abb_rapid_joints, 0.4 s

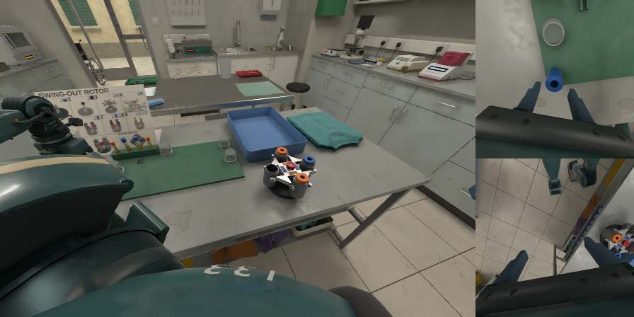R joints 136 46 -106 109 -55 98 -119, 371 -190 332, 0 0 -100, 0 100 0, 110. L joints 94 130 -90 100 -92 93 -3, 111 650 124, 0 1 -100, 47 -88 -1, 53. Torso joints 313. Base. Head 35 41. Camera 99 48 489, 62 43 -66, 57 -82 0
T_ROB_R: MoveAbsJ [136.4,46.4,-106.0,109.1,-54.5,97.6,-119.4], vmax, fine, tool0;
T_ROB_R: g_MoveTo 110.0;
T_ROB_L: MoveAbsJ [93.6,130.4,-89.9,99.7,-92.2,93.2,-3.0], vmax, fine, tool0;
T_ROB_L: g_MoveTo 53.3;
Set_torso [312.6];
Set_base [0.0,0.0,0.0];
Set_head [35.0,40.9];

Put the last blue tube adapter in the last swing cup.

T_ROB_R: MoveAbsJ [136.9,46.2,-106.2,108.8,-54.2,97.8,-119.6], vmax, fine, tool0;
T_ROB_L: MoveAbsJ [93.2,130.5,-90.2,99.7,-92.2,92.4,-3.0], vmax, fine, tool0;
Set_torso [310.2];
Set_base [0.1,0.0,0.0];
Set_head [34.9,40.9];
